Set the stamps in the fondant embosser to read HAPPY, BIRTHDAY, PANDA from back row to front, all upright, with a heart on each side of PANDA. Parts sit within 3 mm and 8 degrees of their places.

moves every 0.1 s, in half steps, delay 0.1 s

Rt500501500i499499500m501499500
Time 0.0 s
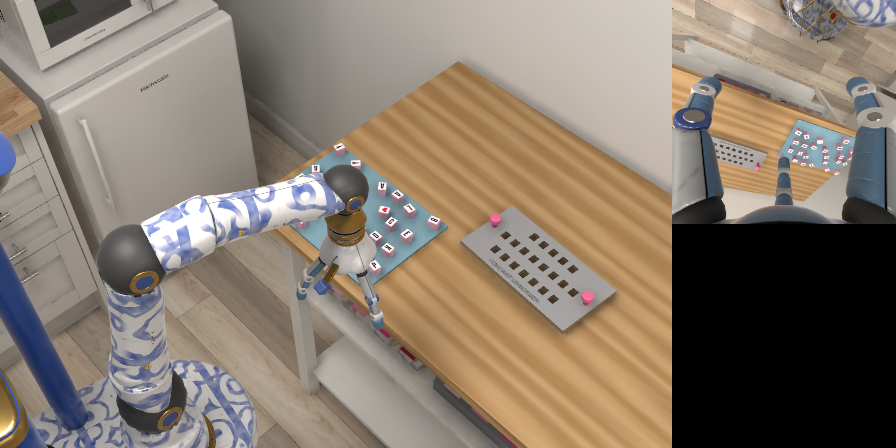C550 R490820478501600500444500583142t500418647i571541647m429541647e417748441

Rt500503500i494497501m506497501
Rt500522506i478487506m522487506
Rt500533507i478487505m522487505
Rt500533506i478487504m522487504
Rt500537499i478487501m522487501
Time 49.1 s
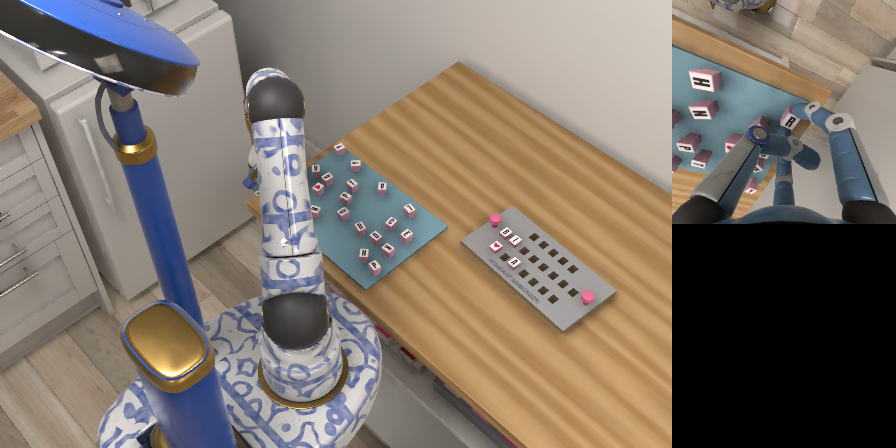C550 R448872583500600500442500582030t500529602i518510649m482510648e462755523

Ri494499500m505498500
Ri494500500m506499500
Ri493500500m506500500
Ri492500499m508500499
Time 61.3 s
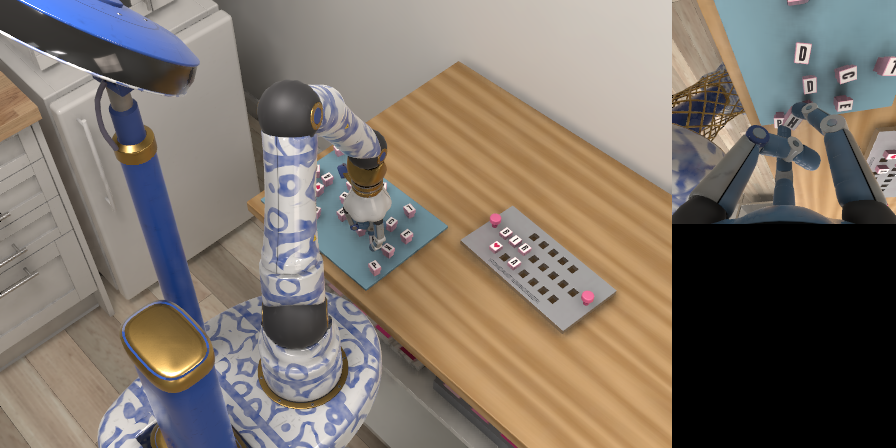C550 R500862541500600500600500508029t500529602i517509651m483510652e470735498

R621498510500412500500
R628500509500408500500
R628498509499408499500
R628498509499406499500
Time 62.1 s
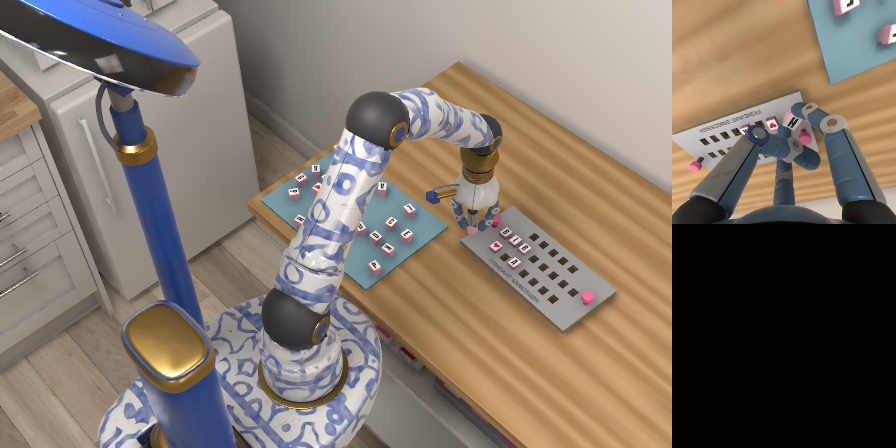C550 R554861546500600498515502599029t500529602i517509651m483510652e502748504

R626506509499408499500
R613514510499418499500
R593520509500430500500
R562520507500454500500
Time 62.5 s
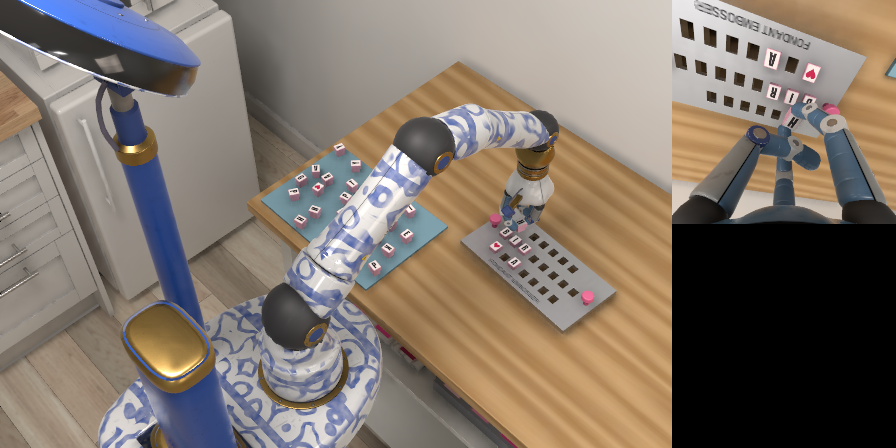C550 R579863547501600497453503588029t500529602i517509651m483510652e520762503

R532516503501474499500
R511508504
hold
hold
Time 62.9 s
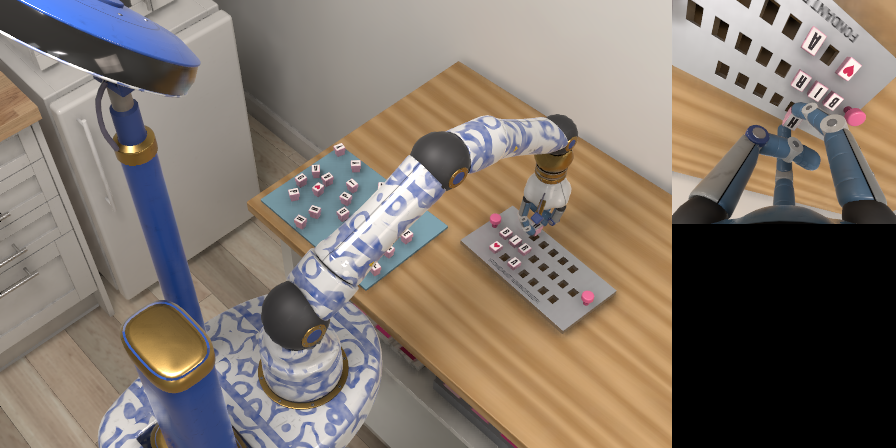C550 R586866548501600497438503579029t500529602i517509651m483510652e527770503

hold
hold
hold
R500502500497500500500
R500506503494504500500
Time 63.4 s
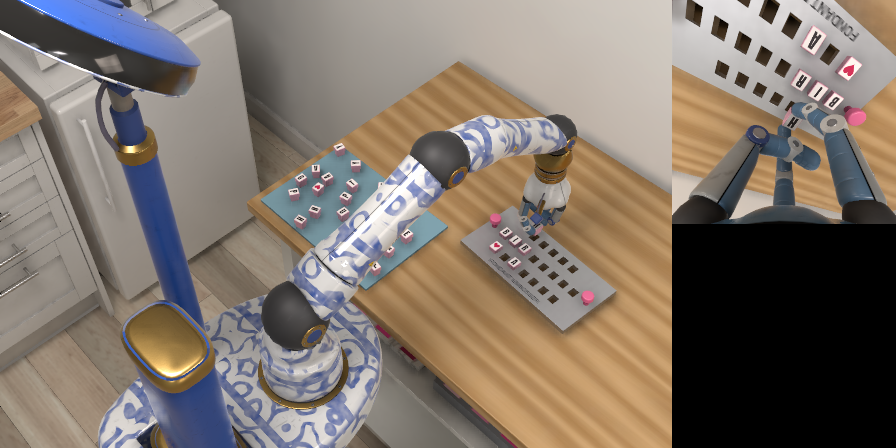C550 R586866548502600497439503579029t500529602i517509651m483510652e527769503

R500510503493506501500
R499512501
R500510500
R500510500
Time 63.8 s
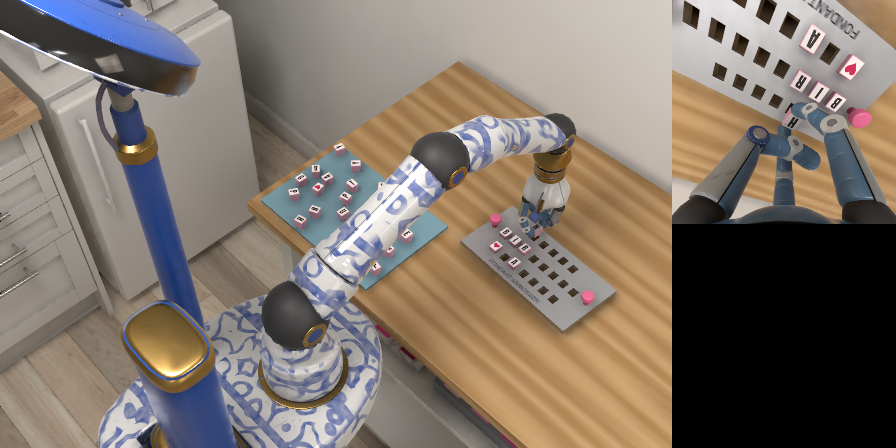C550 R586868548501600494441506580029t500529602i517509651m483510652e527772506

R500508500
R500506500
R500506500
R500506500
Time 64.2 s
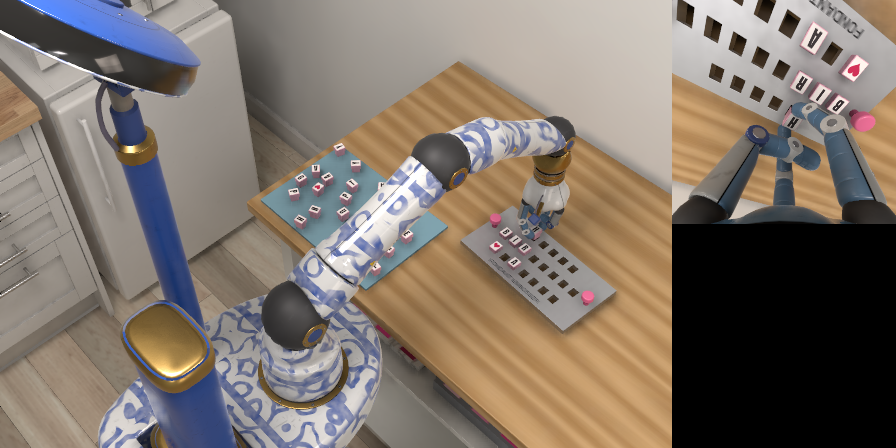C550 R586870548501600494441506580029t500529602i517509651m483510652e527773506

R500508500
R500510500
hold
R501502499
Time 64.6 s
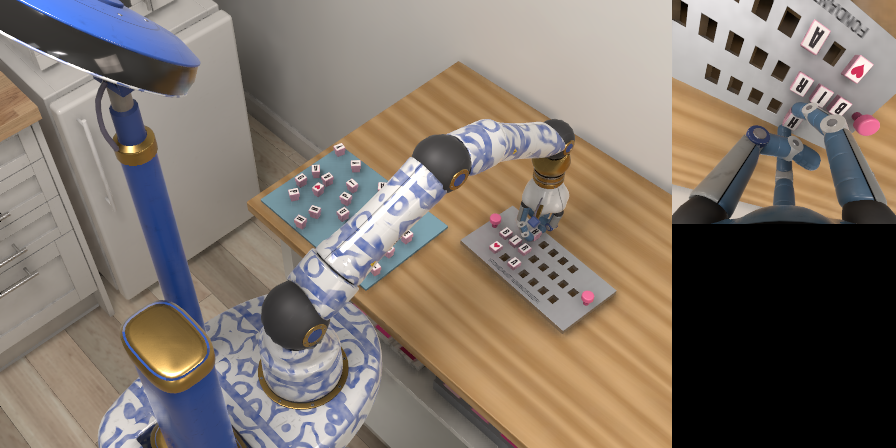C550 R586872548501600494441506580029t500529602i517509651m483510652e528774506

hold
R500500500
Ri501501499m499500499
Ri502501499m497501499
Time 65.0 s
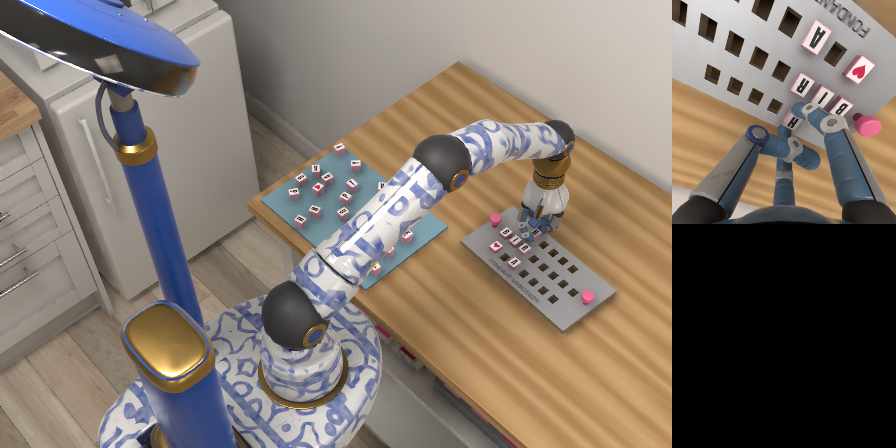C550 R586872548501600494441506580029t500529602i517509651m483510652e528774506

Ri503502499m495503499
Rm497502499
Ri500501499m500501499
Ri500501498m500500498
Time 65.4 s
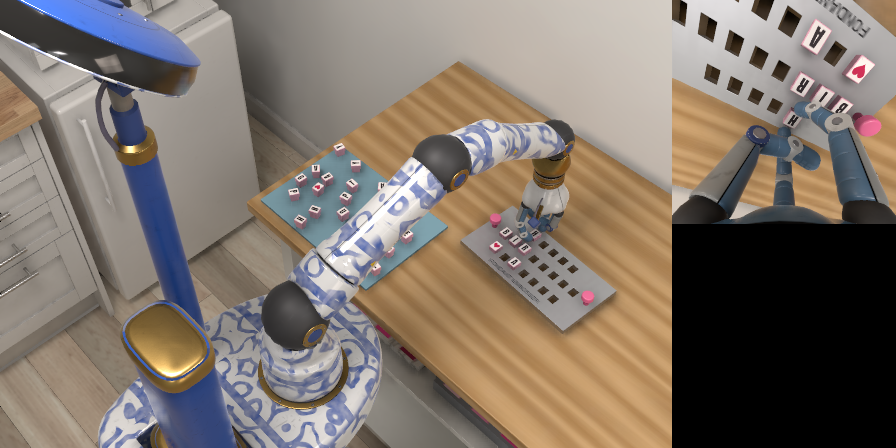C550 R586872548501600494441506580034t500529602i520511650m480512650e528774506

Ri502501499m498501499
Ri503501499m497501499
Ri502501498m498501498
hold
Rm500500498
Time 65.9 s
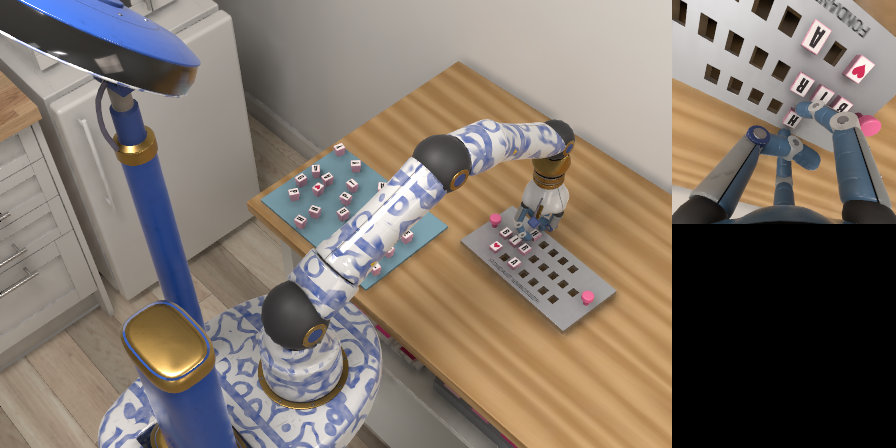C550 R586872548501600494441506580036t500529602i521512647m478513648e528774506

hold
hold
R500480500
R497462500
R493464504
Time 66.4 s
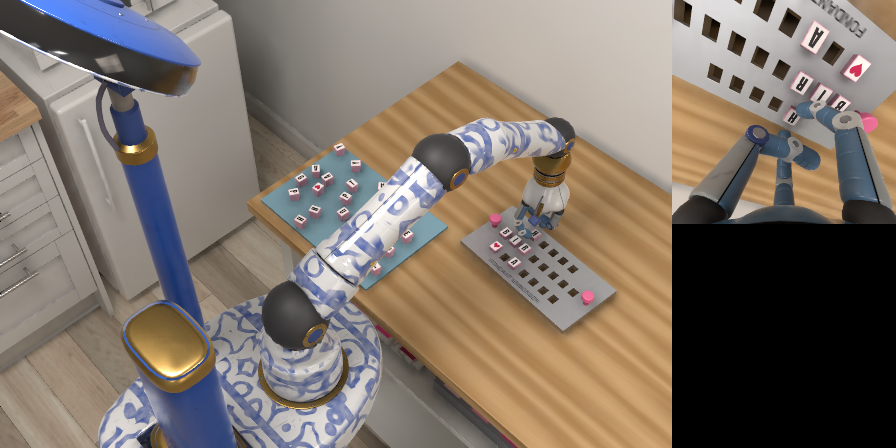C550 R586869549501600494441506580036t500529602i522512647m478513647e528773506

R482476510
R459486529500502500500
R432494544501504501500
R410498558503504500500
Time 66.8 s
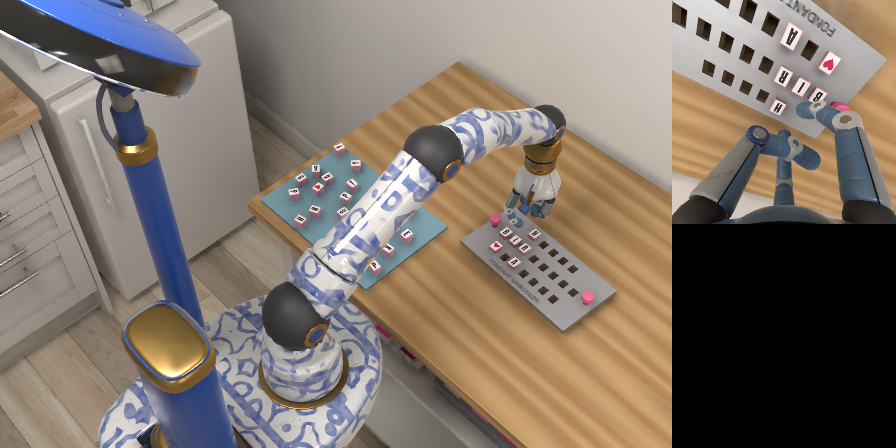C550 R580865553501600494441506581036t500529602i522512647m478513647e524769506

R398500566503504500500
R392498571501506501500
R392500571501506501500
R392500571501506501500
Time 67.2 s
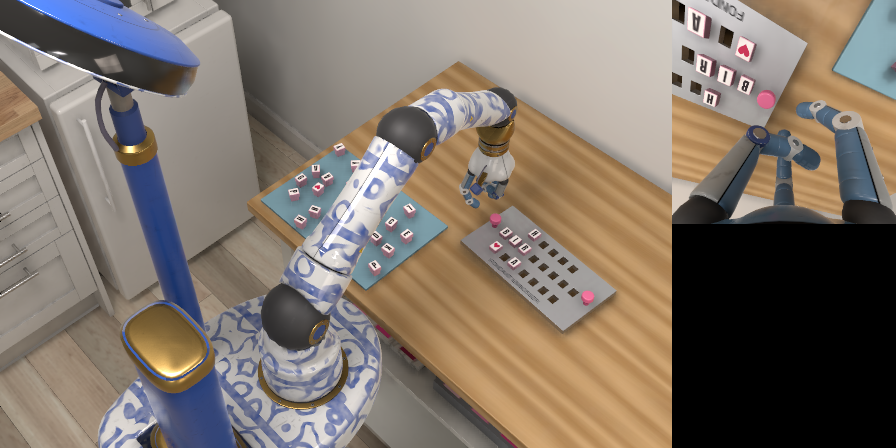C550 R558865567501600496445504583036t500529602i522512647m478513647e514764512

R392500568503504500500
R391500570503504500500
R392498571503506500500e442504538
R394498570501506501500
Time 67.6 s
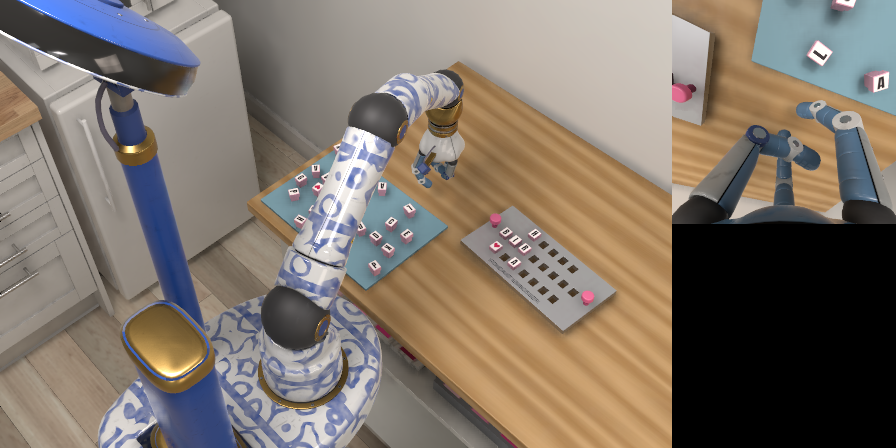C550 R534865582501600497448503585036t500529602i522512647m478513647e503762519

R392500571501506501500
R394500570503504500500
R392500571503504500500
R391500570503506500500
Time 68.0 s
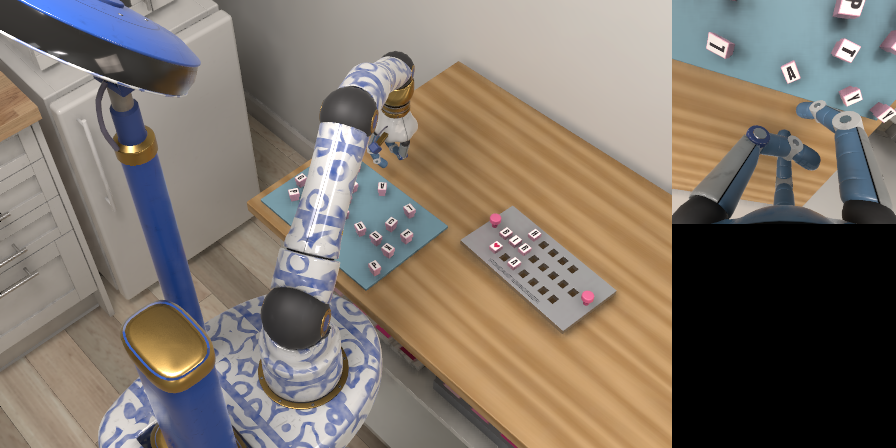C550 R511865597501600498451502587036t500529602i522512647m478513647e491765527

R394504570503506500500
R405508562503504500500
R420512552
R447512534501502501500
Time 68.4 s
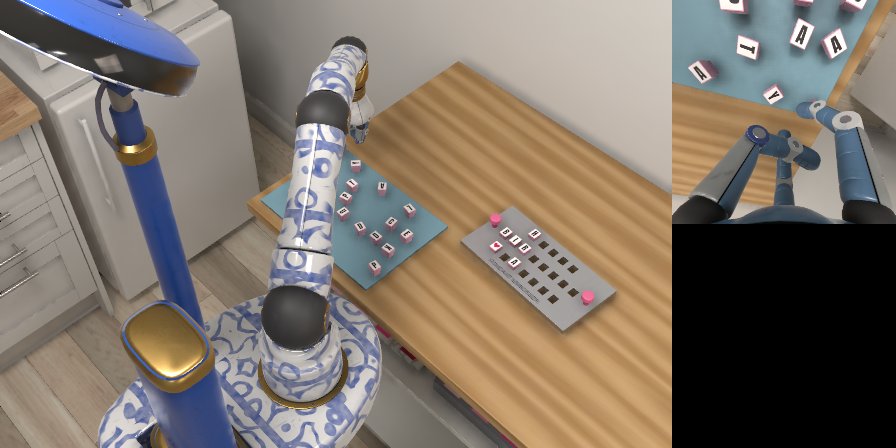C550 R489866611501600499455501589036t500529602i522512647m478513647e480774535

R473510518
R491504508
R497502503503500500500
hold
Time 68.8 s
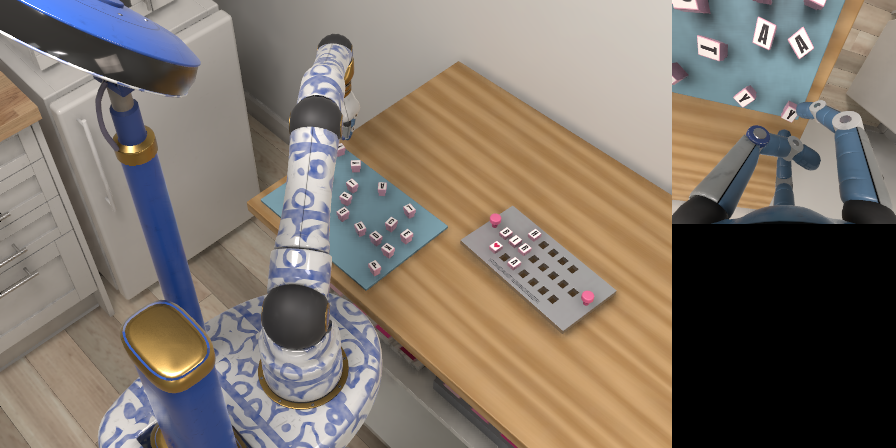C550 R484868615500600499455501589036t500529602i522512647m478513647e477780538

hold
hold
hold
R501500499
R503504500500498500500
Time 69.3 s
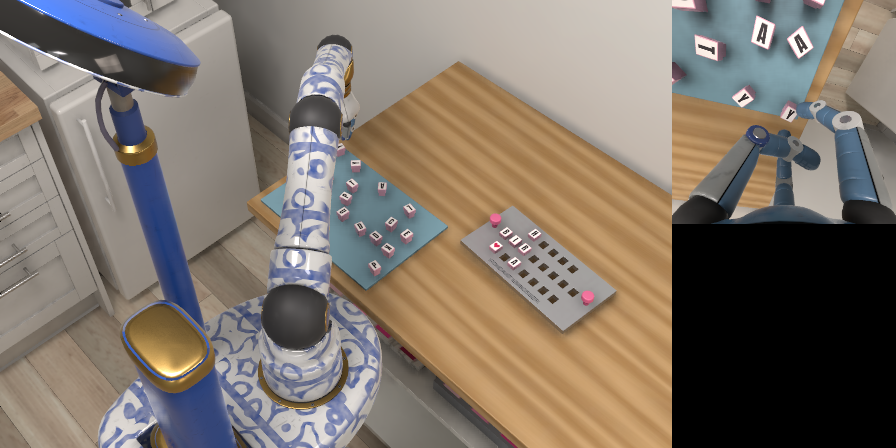C550 R484868615500600500455500589036t500529602i522512647m478513647e477779538

R503508500
R501512499
R500512500
R500510500
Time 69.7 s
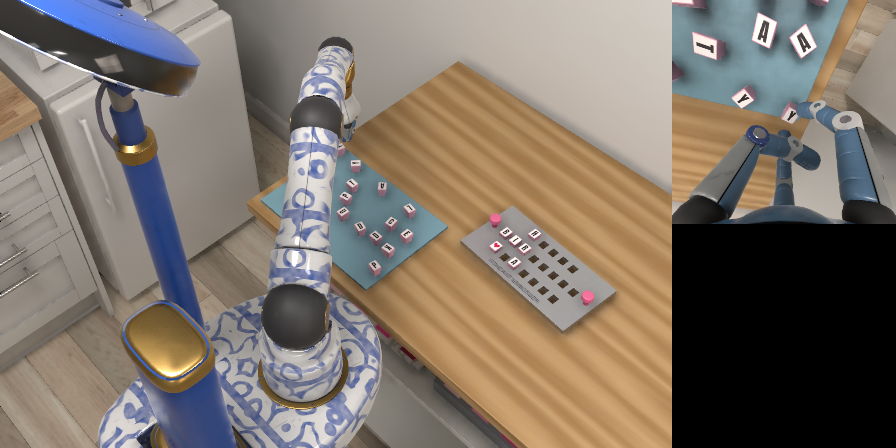C550 R484870615500600500455500589036t500529602i522512647m478513647e477780538

R500510500
R500510500
R500508500
hold
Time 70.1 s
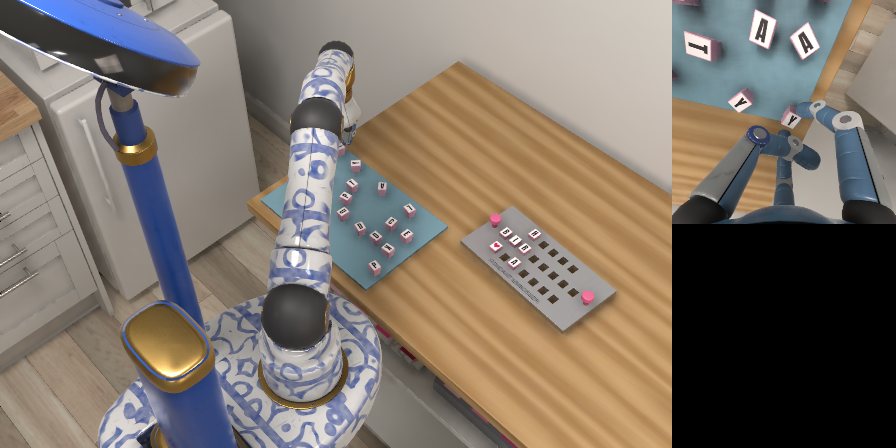C550 R484872615500600500455500589036t500529602i522512647m478513647e477781539

hold
Ri497498500m503498500
Ri495497501m505497501
hold
Ri495498501m505497501
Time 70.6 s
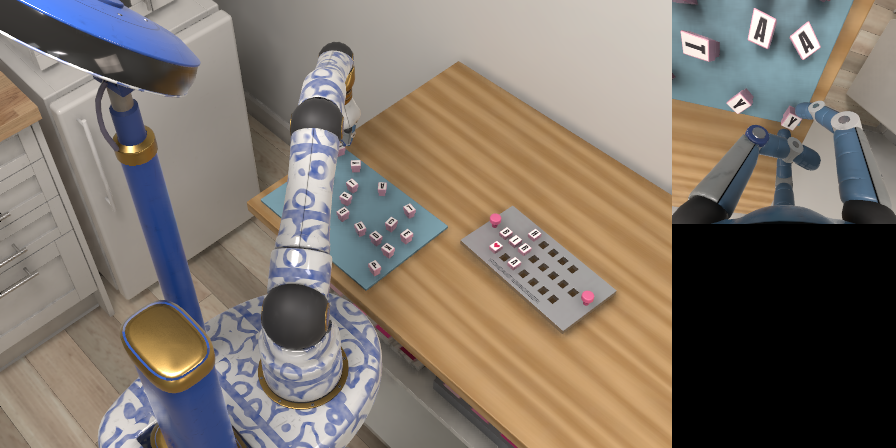C550 R484873615500600500455500589033t500529602i520511647m480512647e477782539

Ri495498500m505497500
Ri495498500m505497500
Ri495498500m505498500
Ri494499500m506499500
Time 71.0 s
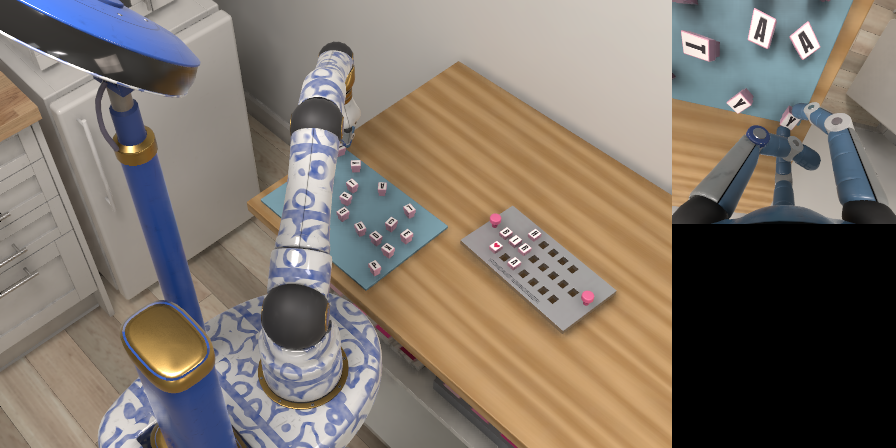C550 R484872615500600500455500589029t500529602i517509649m483509649e477782539

Ri494499500m506500500
Ri493500500m508501500
Ri492499499m509500499
hold
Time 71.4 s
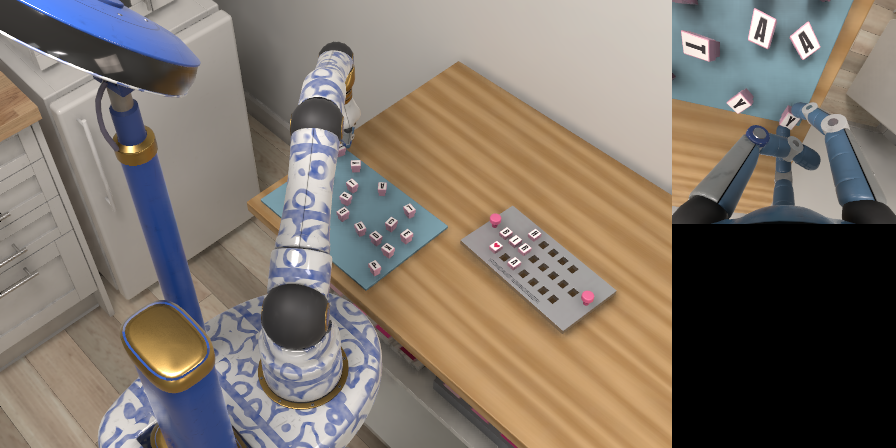C550 R484872615500600500455500589029t500529602i517509651m483509651e477782539

R500496500
R500472500
R501448499
R507450493500504500500
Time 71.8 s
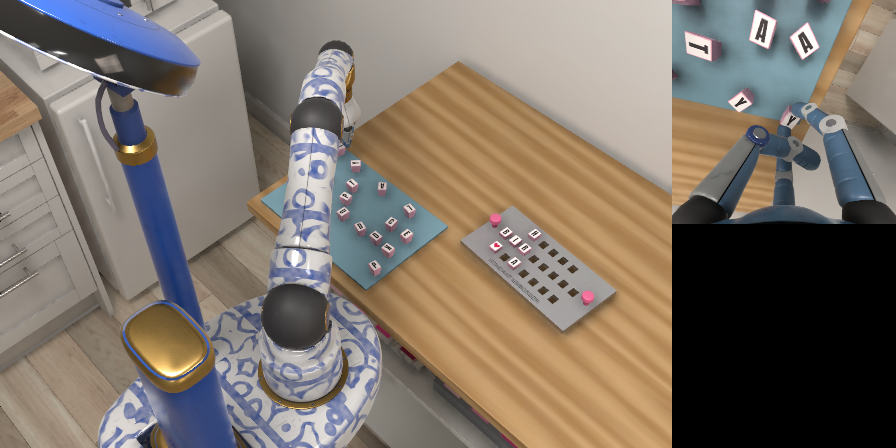C550 R484870615500600500455500589029t500529602i517509651m483510652e477780538

R515468487500512500500
R539480471500530500500
R564486454500546500500
R585492439500560503500
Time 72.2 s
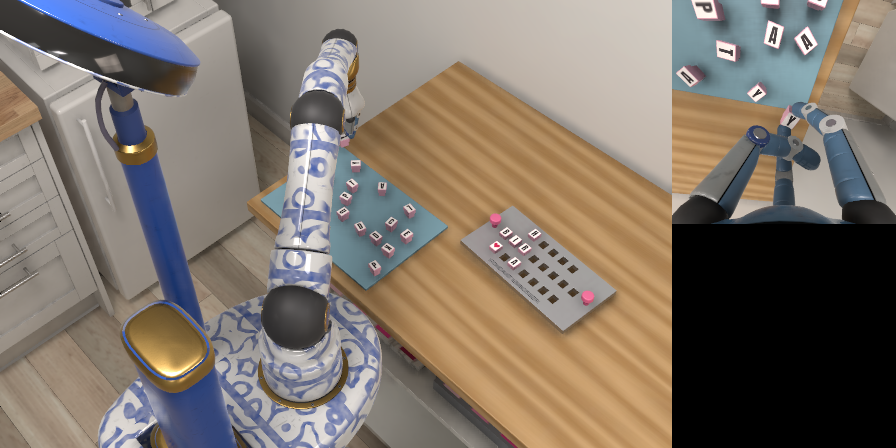C550 R488862612500600500465500594029t500529602i517509652m483510652e478773535

R594498431500568503500
R598500427499574501500
R598500427500574500500e522466470
R600498425500574500500
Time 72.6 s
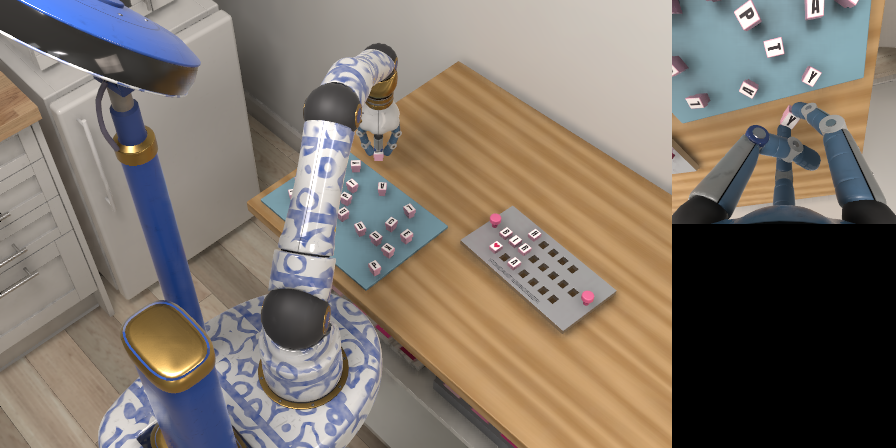C550 R508862598499600501513499599029t500529602i517509652m484510652e485763527

R600498425499572501500
R598500427499572501500
R598500427499572501500
R598498427499572501500
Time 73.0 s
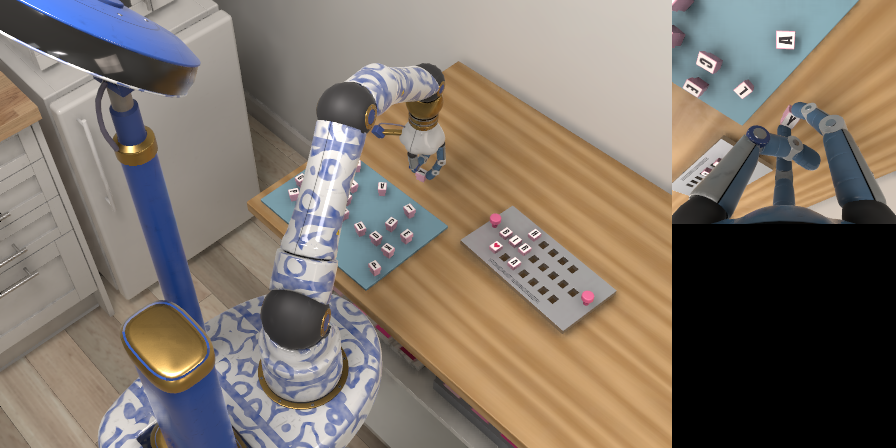C550 R529862582499600502563500578028t500529602i517509651m484510652e491758521

R598496427499574501500
R600498425499574501500
R599498428499572501500
R599498428499572501500
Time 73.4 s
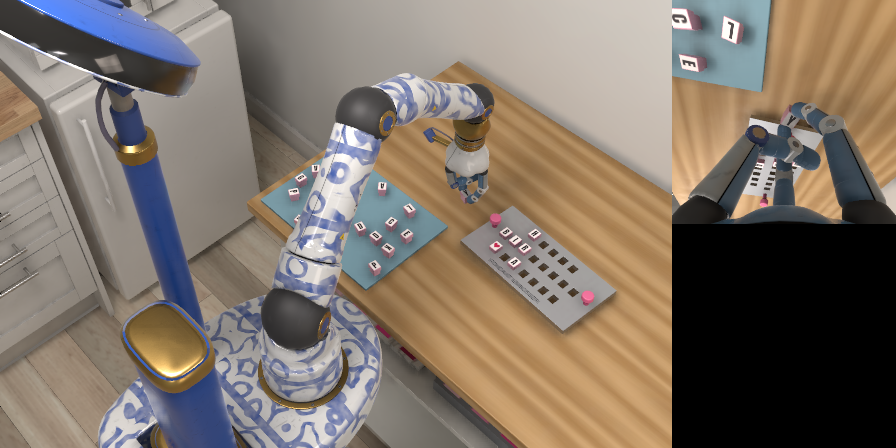C550 R551861566498600502594501533028t500529602i517509651m484510652e499758517

R600500425499572501500
R598500427500572500500
R598500427500572500500
R598504427500572503500
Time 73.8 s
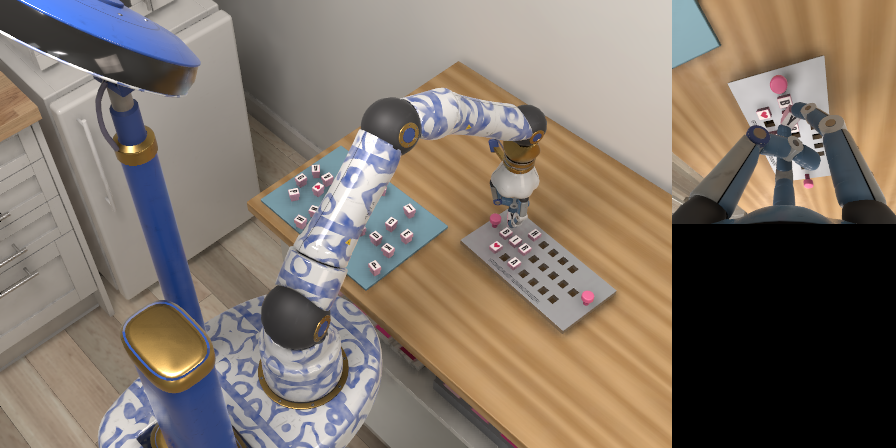C550 R572861551498600502598503479028t500529602i517509651m484510651e509761514

R598510430500572503500
R589516435499566501500e553550488
R574520445499554501500
R547518466500534500500
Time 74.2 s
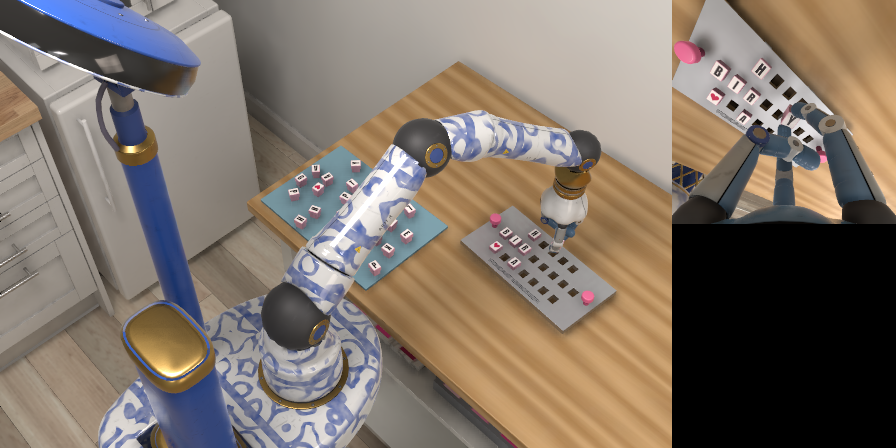C550 R593863535497600503574504433028t500529602i517509651m484510651e522771511

R525514480500518497500
R509508492500508497500
hold
hold
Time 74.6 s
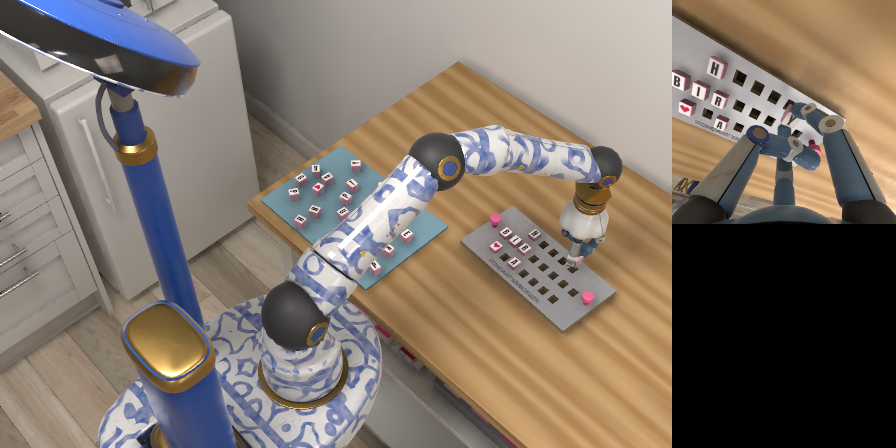C550 R599866530497600503561504421028t500529602i516509651m485510651e527776509

hold
hold
hold
R500502500499502501500
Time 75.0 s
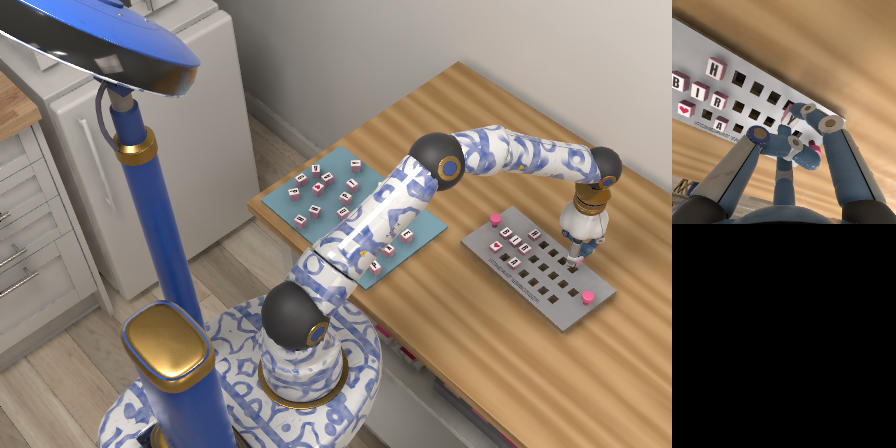C550 R600866530498600503561504421027t500529602i516509651m485510651e527776509

R497506500493504504500
R497510500493504504500
R499510501
R500510500
